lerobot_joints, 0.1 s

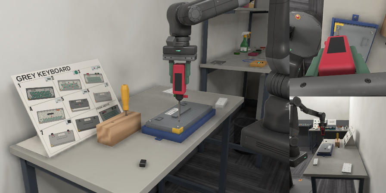R joints -70 21 86 0 73 131, 271 388 228, 0 -1 -100, 88 48 0, 42. Torso joints 424. Base. Camera -374 1085 448, 74 -61 -28, -64 -77 -2
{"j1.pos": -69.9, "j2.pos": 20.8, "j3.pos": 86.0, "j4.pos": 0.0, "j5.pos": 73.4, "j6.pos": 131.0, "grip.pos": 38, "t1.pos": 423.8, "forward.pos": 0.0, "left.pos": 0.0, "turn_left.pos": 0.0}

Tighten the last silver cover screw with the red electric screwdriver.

{"j1.pos": -70.4, "j2.pos": 21.6, "j3.pos": 85.3, "j4.pos": 0.2, "j5.pos": 73.1, "j6.pos": 131.5, "grip.pos": 26, "t1.pos": 423.9, "forward.pos": -0.1, "left.pos": 0.0, "turn_left.pos": 0.0}
